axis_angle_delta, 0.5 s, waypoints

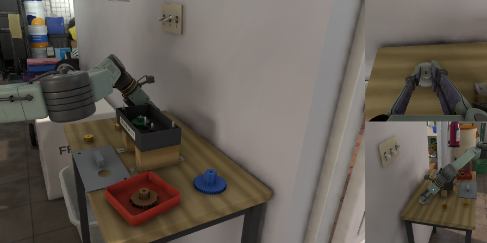R 885 -31 817, 61 -21 -76, -32 -95 0, 22. Camera 263 -825 1214, 63 67 -38, 74 -67 3

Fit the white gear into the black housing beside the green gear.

position: -2.9 -2.4 12.3; rotation: -0.07 -0.17 0.98 0.5; gripper: 1.7
